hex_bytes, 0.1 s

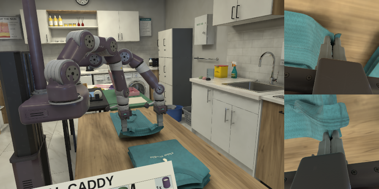R -121 456 1092, -1 100 0, 29 0 -96, 6. L 94 455 1155, 1 100 0, 28 -1 -96, 7. Base. Camera 1346, -1 22 97, 100 4 0

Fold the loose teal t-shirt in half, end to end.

8007B6779800800800F488067C077B800800800EAA800800800
